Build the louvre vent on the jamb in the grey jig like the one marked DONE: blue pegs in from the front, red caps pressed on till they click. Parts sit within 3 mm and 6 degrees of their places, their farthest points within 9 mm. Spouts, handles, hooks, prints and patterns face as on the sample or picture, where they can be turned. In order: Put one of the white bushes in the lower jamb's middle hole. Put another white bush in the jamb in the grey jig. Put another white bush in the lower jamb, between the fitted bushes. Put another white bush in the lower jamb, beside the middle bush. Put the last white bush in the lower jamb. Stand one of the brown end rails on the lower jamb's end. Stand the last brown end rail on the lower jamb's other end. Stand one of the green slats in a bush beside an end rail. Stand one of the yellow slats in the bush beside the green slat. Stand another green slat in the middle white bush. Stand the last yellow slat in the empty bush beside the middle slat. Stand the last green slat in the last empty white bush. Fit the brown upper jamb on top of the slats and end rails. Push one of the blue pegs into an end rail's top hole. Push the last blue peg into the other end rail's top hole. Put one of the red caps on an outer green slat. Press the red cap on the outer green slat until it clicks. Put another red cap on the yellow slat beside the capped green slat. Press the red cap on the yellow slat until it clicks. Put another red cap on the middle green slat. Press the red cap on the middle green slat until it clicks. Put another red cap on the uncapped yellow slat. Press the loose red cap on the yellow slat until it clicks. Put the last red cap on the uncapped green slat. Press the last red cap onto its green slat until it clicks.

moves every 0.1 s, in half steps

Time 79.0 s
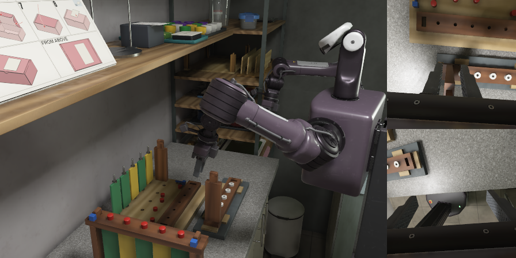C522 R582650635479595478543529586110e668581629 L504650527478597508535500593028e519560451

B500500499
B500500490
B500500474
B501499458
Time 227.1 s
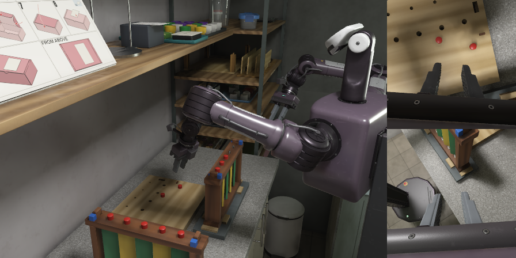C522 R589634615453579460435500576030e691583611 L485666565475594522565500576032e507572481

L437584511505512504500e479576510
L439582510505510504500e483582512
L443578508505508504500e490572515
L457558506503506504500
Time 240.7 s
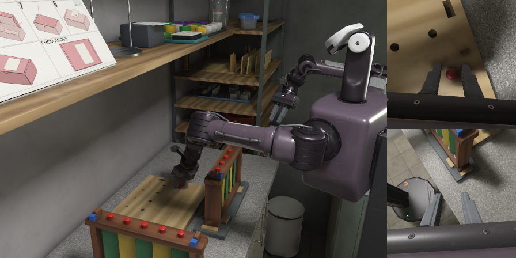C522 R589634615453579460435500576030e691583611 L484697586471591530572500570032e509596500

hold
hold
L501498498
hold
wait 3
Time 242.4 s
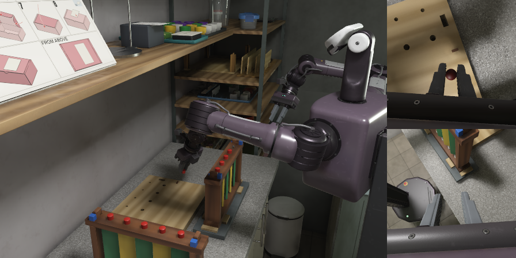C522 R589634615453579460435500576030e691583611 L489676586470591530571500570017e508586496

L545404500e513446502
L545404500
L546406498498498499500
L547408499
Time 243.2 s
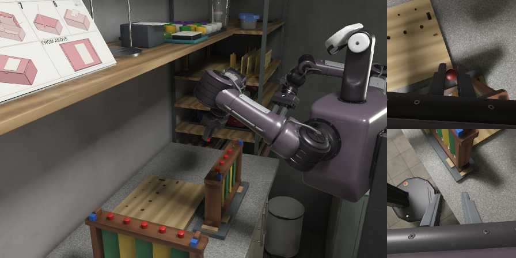C522 R588634615453579460435500576030e691583611 L516640586470591530570500571017e516564496

L602484488500498500500e543454526
L601498485e542464527
L584508488e540470527
L563514489
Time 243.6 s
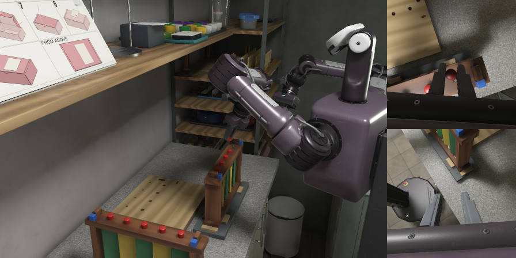C522 R589634615453579460435500576030e691583611 L537641584469591529569500572017e525555501

L535516493
L512518495
L500514496
L500508496
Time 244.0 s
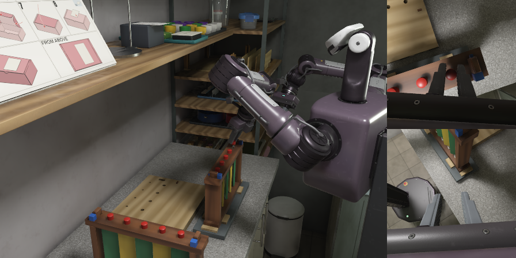C522 R588634615453579460435500576030e691583611 L539644584470591529569500572017e526556503

hold
hold
hold
L499498497
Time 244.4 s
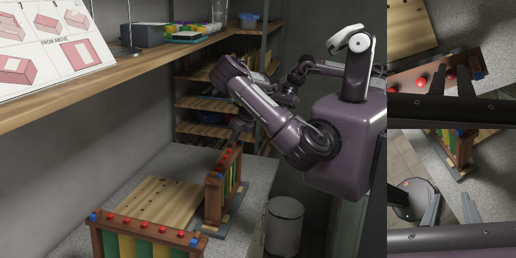C522 R589634615453579460435500576030e691583611 L540644584470591529569500572017e526556503

hold
hold
hold
L497498496
hold
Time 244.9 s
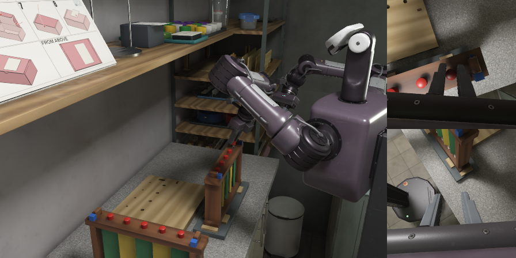C522 R589634615453579460435500576030e691583611 L539644584470591529569500572017e526556503

hold
hold
L502506496
L503514495
L503516495
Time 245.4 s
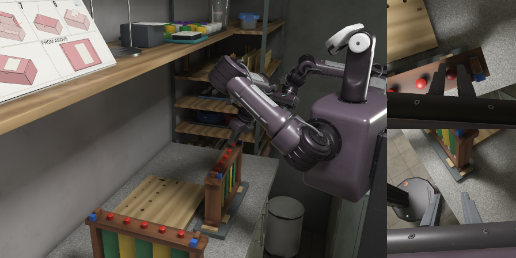C522 R589634615453579460435500576030e691583611 L540646584470591529569500572017e526557503

L500514496500500500510
L500508496500500500507
hold
hold
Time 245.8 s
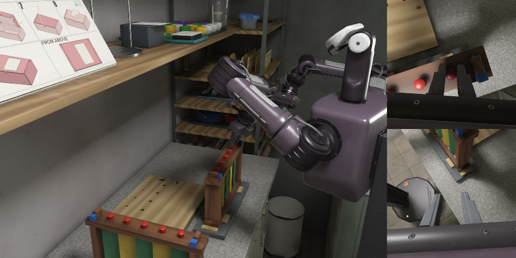C522 R589634615453579460435500576030e691583611 L540648583469591529569500572017e525557504

hold
hold
hold
L502494496497500496500
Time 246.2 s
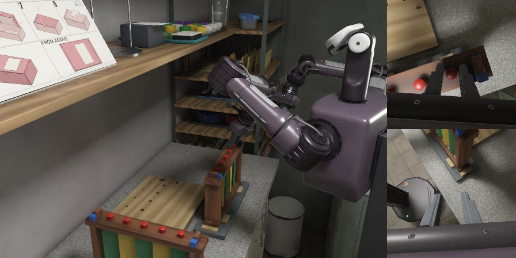C522 R589634615453579460435500576030e691583611 L540648583470591529569500572024e525558504

L502490496493500492500
L503486495486500487500
L504484493484500483500
L500486496487500485500
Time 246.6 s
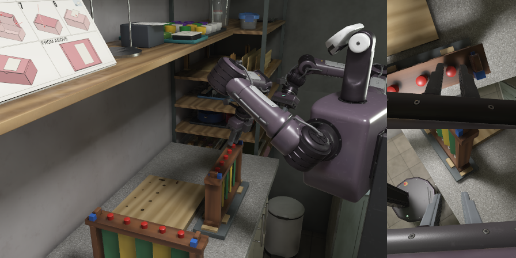C522 R589634615453579460435500576030e691583611 L540646583477595522569500572024e525558504

L496492498492500489500
L498496499495500496500
hold
hold
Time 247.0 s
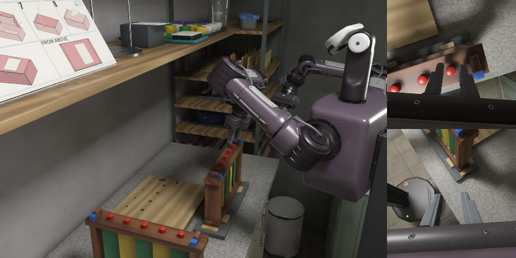C522 R589634615453579460435500576030e691583611 L540644584483597517569500572024e525558505

L500498496500500500483
hold
hold
hold
hold
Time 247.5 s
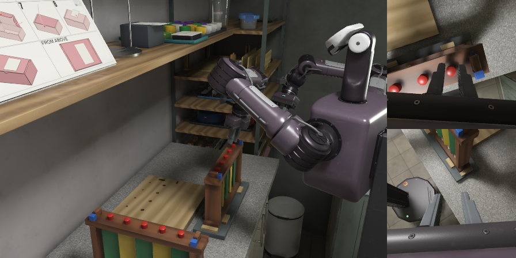C522 R589634615453579460435500576030e691583611 L540644583483597516569500572013e525558505

hold
L500500496
L500504496
L500508496
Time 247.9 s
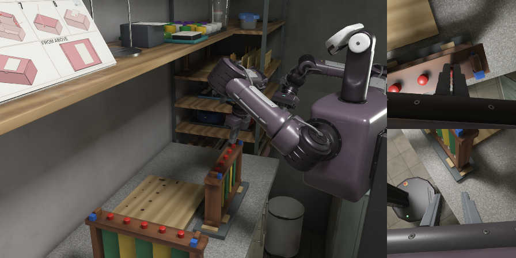C522 R589634615453579460435500576030e691583611 L540645583483597516569500572004e525558505

L499508497
L499506497
hold
hold
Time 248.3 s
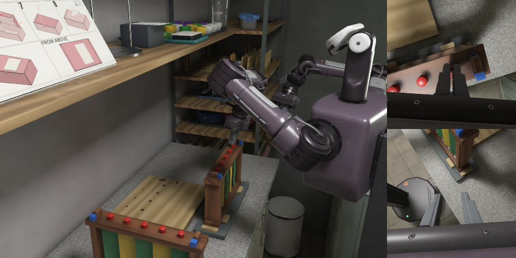C522 R589634615453579460435500576030e691583611 L540646583483597517569500572004e525559505

hold
L500510496
L500516496
L500520496
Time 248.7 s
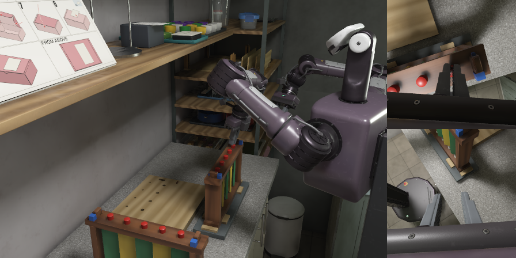C522 R589634615453579460435500576030e691583611 L540646584483597517569500572004e525559505

L500524496
L500520496
L500514496
L498508495
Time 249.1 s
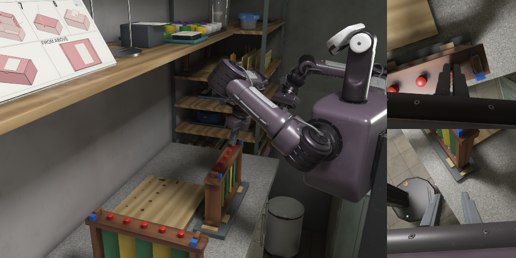C522 R589634615453579460435500576030e691583611 L540646584483597517569500572004e525559505

L498506495
L500504496e505496504
L500502496
hold
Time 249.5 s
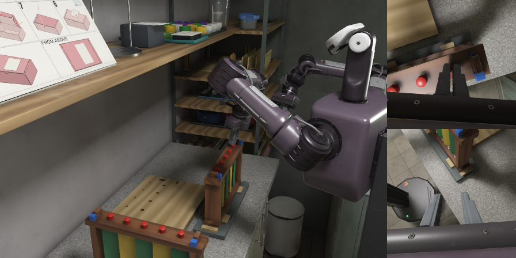C522 R589634615453579460435500576030e691583611 L540646584483597517569500572004e525558505

hold
L500490496
L504474493500500500540
L521454488502500501540e517474493
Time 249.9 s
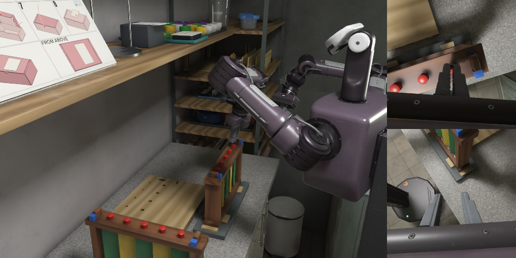C522 R588634615453579460435500576030e691583611 L540642583483597516569500572004e526557504

L541442480502500501540e533454487
L553438475500500500540e537452487
L554442475500500500540e542452487
L541460480500500500540e533464492
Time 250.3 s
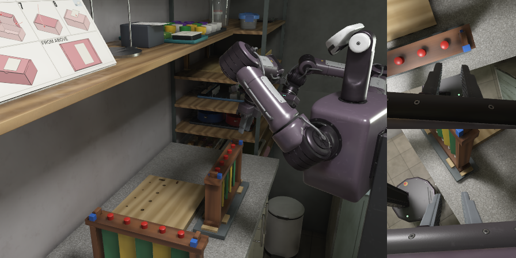C522 R589633615453579460435500576030e691583611 L550631579482597517569500572029e533546500

L524476487498500499540
L510488494498500499527
hold
hold
